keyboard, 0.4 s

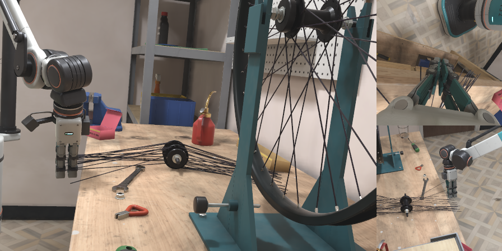R -269 279 938, -9 93 35, -34 -36 87, 5. Camera 275, 1 15 99, 100 -10 0

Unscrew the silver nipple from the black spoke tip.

> a2 r1 w4 k38 e9 l11 x5
